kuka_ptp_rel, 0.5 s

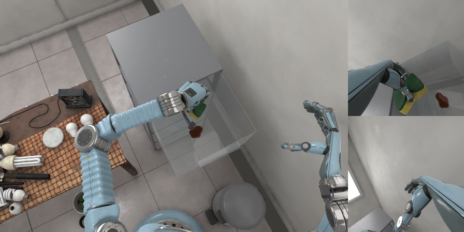R joints 48 53 24 125 65 -85 77, 547 -212 1188, 27 82 -50, 96 -23 14, 108, tips 16 23 126, 25 155 127, 7 155 127, -11 156 122, -28 156 103. L joints 71 52 -39 101 59 -80 31, 625 91 924, -16 9 -98, -90 40 18, 42, tips 16 -56 128, 25 -116 128, 6 -114 127, -11 -110 123, -28 -112 106. Torso joints 287. Camera 229 39 1899, 31 11 -94, 32 -95 0

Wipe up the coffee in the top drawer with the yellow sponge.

R: PTP_REL {A1 0.15, A2 0.10, A3 0.02, A4 -0.02, A5 0.07, A6 -0.08, A7 0.08}
L: PTP_REL {A1 -2.72, A2 -1.37, A3 -2.10, A4 -2.29, A5 7.66, A6 8.03, A7 -16.72}
L: GRIP(27.6)
